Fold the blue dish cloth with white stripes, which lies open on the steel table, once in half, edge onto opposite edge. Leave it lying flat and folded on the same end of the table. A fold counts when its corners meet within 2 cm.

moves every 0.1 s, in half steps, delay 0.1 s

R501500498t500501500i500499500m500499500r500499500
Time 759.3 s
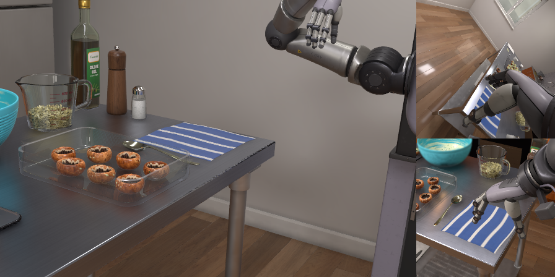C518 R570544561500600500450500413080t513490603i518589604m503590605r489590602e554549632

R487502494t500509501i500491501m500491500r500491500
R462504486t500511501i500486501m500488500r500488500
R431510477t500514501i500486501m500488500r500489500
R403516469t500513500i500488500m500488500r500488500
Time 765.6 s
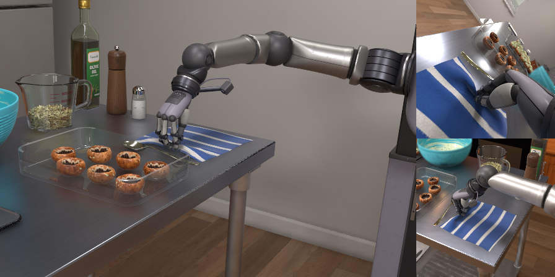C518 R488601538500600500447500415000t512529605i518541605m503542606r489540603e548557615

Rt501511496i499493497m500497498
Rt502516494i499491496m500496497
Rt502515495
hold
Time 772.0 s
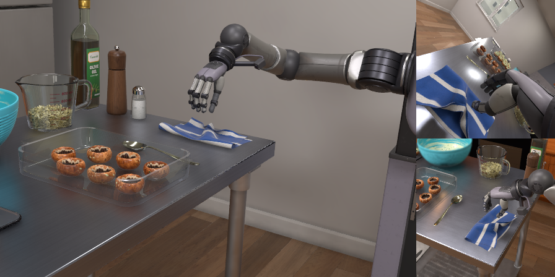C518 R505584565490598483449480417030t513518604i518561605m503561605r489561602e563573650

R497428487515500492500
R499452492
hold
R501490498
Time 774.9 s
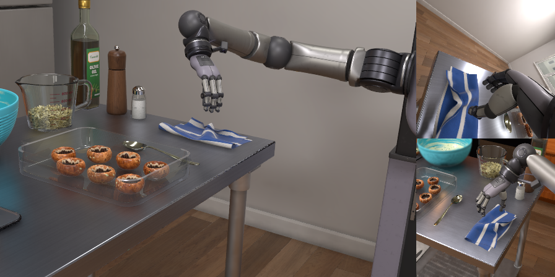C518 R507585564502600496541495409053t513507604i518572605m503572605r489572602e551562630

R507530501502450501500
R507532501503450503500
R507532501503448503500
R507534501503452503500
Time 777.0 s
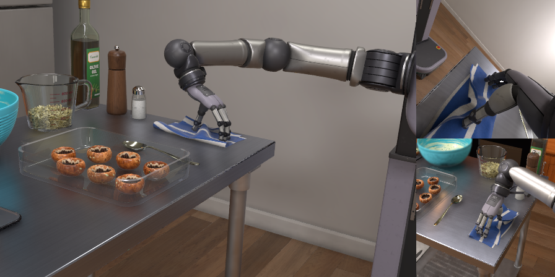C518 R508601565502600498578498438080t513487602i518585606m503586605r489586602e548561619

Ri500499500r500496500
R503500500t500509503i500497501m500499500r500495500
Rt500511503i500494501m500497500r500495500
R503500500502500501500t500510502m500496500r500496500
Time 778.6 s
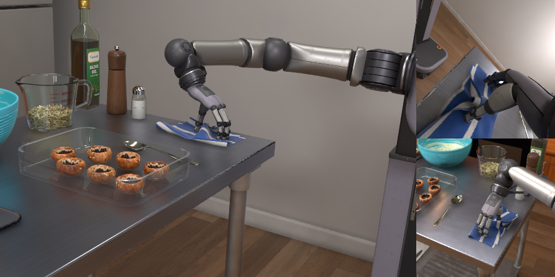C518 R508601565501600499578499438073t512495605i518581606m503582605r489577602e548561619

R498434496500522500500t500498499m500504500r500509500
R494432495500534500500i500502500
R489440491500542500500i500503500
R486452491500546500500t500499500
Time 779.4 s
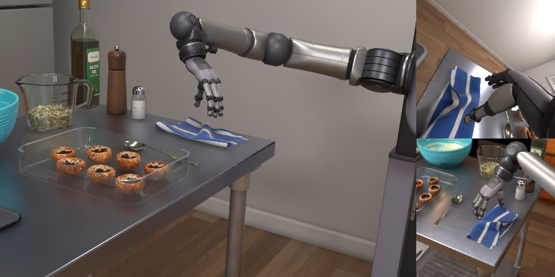C518 R505585563501600499553499415080t512493604i518586605m503586605r489586602e549558623

R501496498500502500500
R501498498
Rt500501500m500499500r500498500
R500500497500510500500t500505500i500497500m500496500r500494500
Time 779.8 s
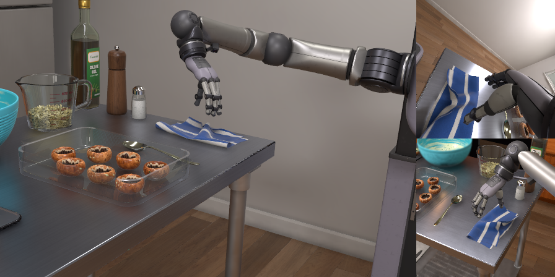C518 R505585563500600499550499414080t512493604i518586605m503586605r489586602e549558623

R498500496500526500500
R496502492500538500500t500505500i500497500m500495500r500494500
R496502492500544500500t500504500i500496500m500495500r500494500
R495504491500546500500t500505500i500496500m500495500r500494500
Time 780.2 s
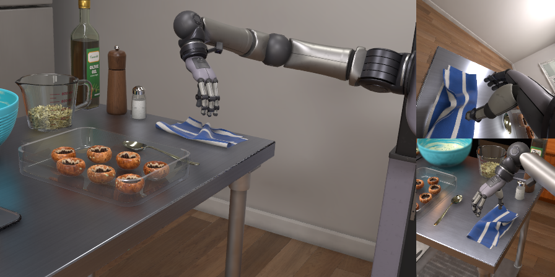C518 R504585562500600499538499407070t513499605i518582606m503581605r489579602e549559625

R495506491500548500500t500505500i500496500m500495500r500494500
R495508491500548500500t500505500i500497500m500495500r500494500
R495508491499548502500t500505500i500497500m500495500r500495500
R494508492499548502500t500504500i500496500m500495500r500495500
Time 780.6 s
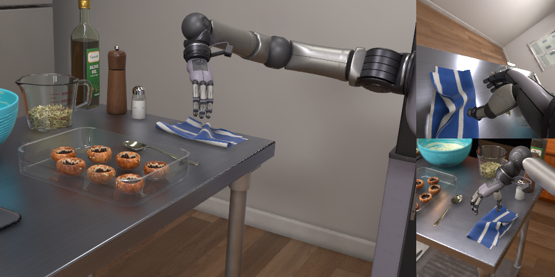C518 R503587561500600499512499401058t513505605i518577606m503575605r489571602e551561630

R493508489500548500500t500504500m500495500r500495500
R493510489500548500500t500504500i500496500m500495500r500495500
R493510489500548500500t500504500i500496500m500495500r500495500
R495510491499546502500t500504500i500496500m500495500r500495500
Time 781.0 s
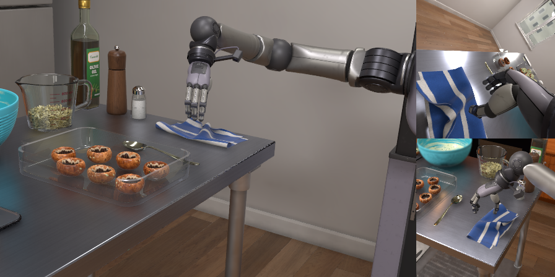C518 R501588559500600499485499401049t513509605i518573606m503569605r489565602e552564634

R495512491499546502500t500504500i500496500m500495500r500495500
R495514491500548500500t500504500i500496500m500495500r500495500
R493516489500548500500t500504500i500496500m500495500r500496500
R493518489500538500500t500504500i500495500m500495500r500496500
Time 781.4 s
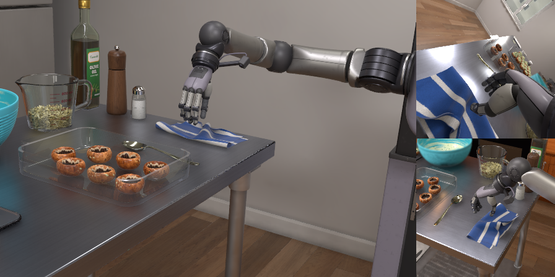C518 R500591558499600499459499409039t513514605i518568606m503563605r489559602e553565636

R495522491t500504500i500495500m500495500r500496500
R495526493t500504500i500494500m500495500r500496500
R498528496t500505500i500494500m500494500r500496500
R500528497t500505500i500494500m500494500r500496500
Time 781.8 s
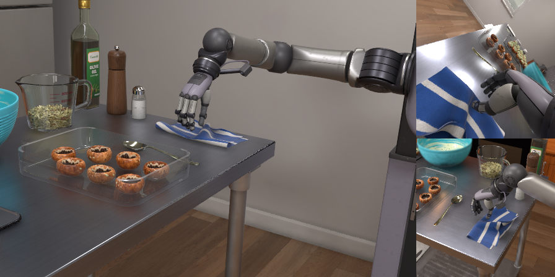C518 R499594557500600499447499415028t513518605i518561606m503556606r490554602e553566636

R501528498t500505500i500494500m500494500r500496500
R503526500t500505500i500493500m500494500r500496500
R503522500t500505500i500493500r500497500
R503518500t500505500i500493500r500498500
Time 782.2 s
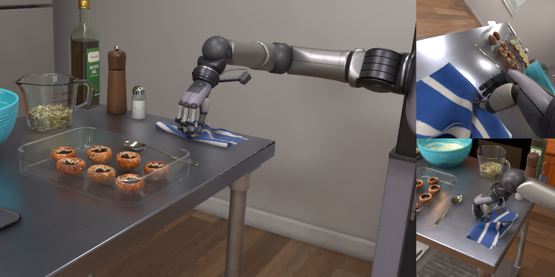C518 R499599556499600499448499415015t513524605i518554606m503549606r490550602e553566636

R501512498t500505500
Rt500502499i500497499m500498499r500496500
Rt500506498i500495498m500496499r500493500
R502502501t501509497i500494498m500495499r500493500
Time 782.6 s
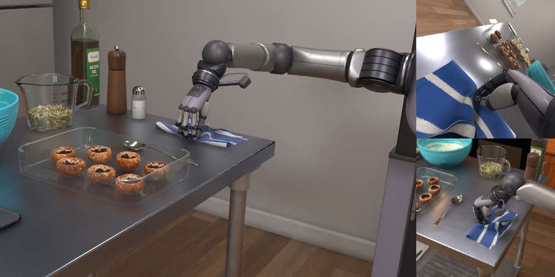C518 R499601556499600499448499415006t513529604i518547605m503547605r489547602e554567637

Rt501509497
hold
R501500498t500502500
Rt500500501i499499500
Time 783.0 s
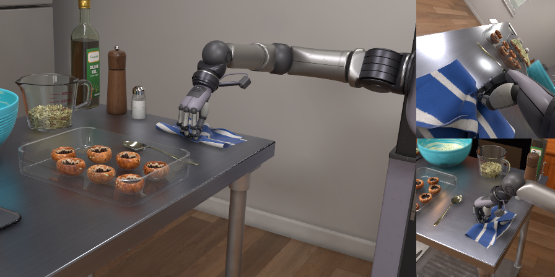C518 R499601556499600499448499415000t513535603i518544604m503543604r489541602e554567637

R503500500t500499501r500499500
R506500508i499500500
R512502517t500499500r500498500
R521502531t500498500i501500500
R530502546t500498501e522516542
R538502558t500498501i501501501
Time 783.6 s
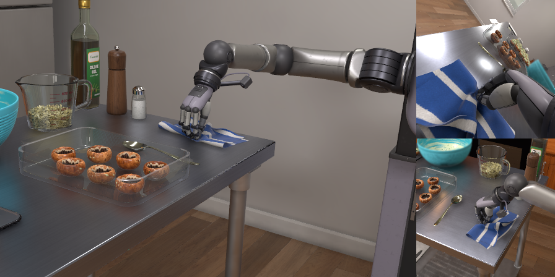C518 R500601559499600499448499415000t513533603i517544604m503543604r489539602e555568639

R542502566m500500501
R545502571
R545502571
R542502566
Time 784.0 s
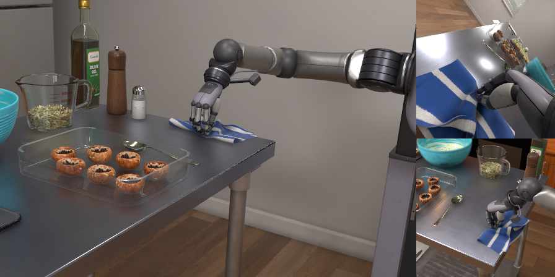C518 R506601568499600499447498415000t513532604i518544605m503543605r489539602e561572648

R535502555501500498500
R528502541r500499500
R520502527
R511502515
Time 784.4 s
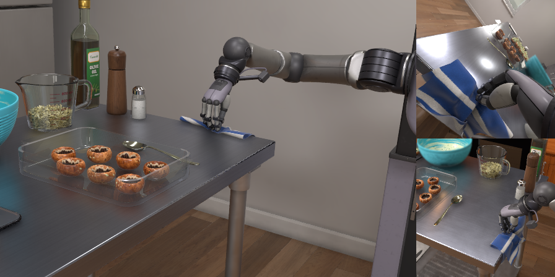C518 R512601578499600499447499415000t513532604i518544605m503543605r489539602e568576655

hold
hold
hold
hold
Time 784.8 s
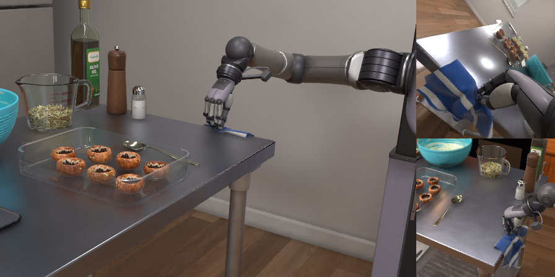C518 R513601580499600499447499415000t513532604i518544605m503543605r489538602e569577656

hold
hold
hold
hold
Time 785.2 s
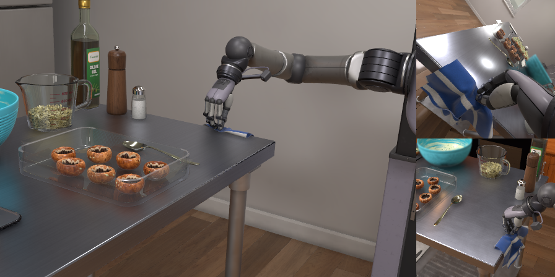C518 R513601580500600499447499415000t513532604i518544605m503543605r489538602e569577656

hold
hold
hold
hold
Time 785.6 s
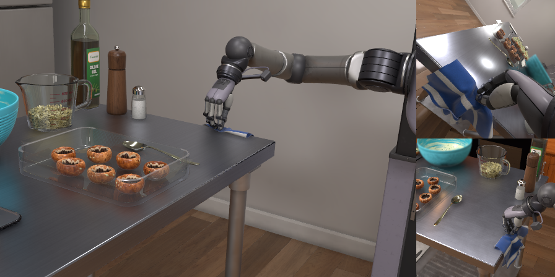C518 R513601580500600499447499415000t513532604i518544605m503543605r489538602e569577656

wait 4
R501502498501502498500
R500502497501506498500
R498502496501514498500
R495502496502520501500
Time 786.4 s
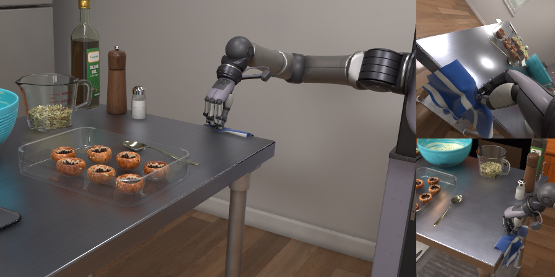C518 R513601580500600500447500415000t513532604i518544605m503543605r489538602e569576656

R494502495502528501500
R492502494500532500500
R491502492500538500500i500501500
R491502492500542500500
